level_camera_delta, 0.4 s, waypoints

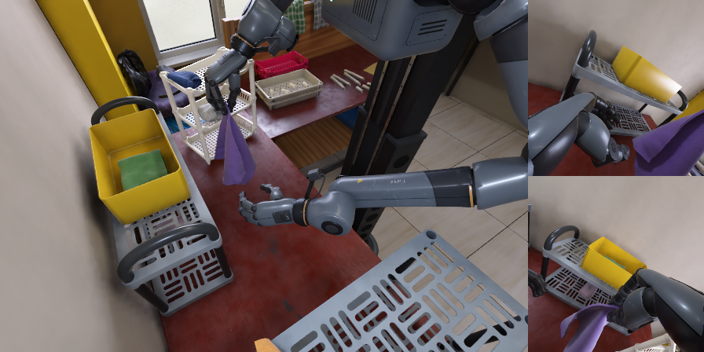R -111 382 571, -4 99 -11, -91 -9 -41, 0, tips 17 36 125, 24 53 126, 6 52 125, -13 48 121. L -40 533 410, -43 38 82, 87 -9 49, 39, tips 17 -19 124, 26 -74 125, 6 -74 125, -15 -74 122. Base. Camera 743, -2 75 66, 100 3 0

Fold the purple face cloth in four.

R500500500t503523492i499485494m500494498r500501500 Lt500500500i500500500m500499500r500500500 B500500500
